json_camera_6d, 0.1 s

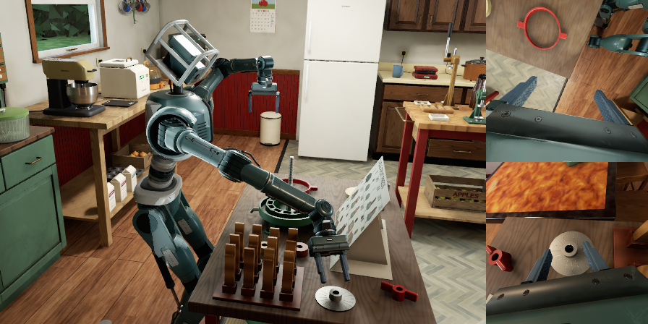R 265 334 1279, 12 87 -48, -99 5 -15, 60. L 93 -237 2019, -2 94 33, -100 -4 5, 110. Base. Camera 799, 2 -94 -34
{"right": {"position": [0.265, 0.334, 1.279], "rotation": [0.112, -0.495, -0.862, -0.987, 0.045, -0.154], "gripper": 0.060}, "left": {"position": [0.093, -0.237, 2.019], "rotation": [-0.057, 0.333, -0.941, -0.998, -0.038, 0.047], "gripper": 0.110}, "base": [0.000, 0.000, 0.000]}

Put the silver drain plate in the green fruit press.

{"right": {"position": [0.264, 0.345, 1.279], "rotation": [0.113, -0.495, -0.861, -0.987, 0.044, -0.155], "gripper": 0.060}, "left": {"position": [0.093, -0.237, 2.019], "rotation": [-0.057, 0.333, -0.941, -0.998, -0.038, 0.047], "gripper": 0.110}, "base": [0.000, 0.000, 0.000]}
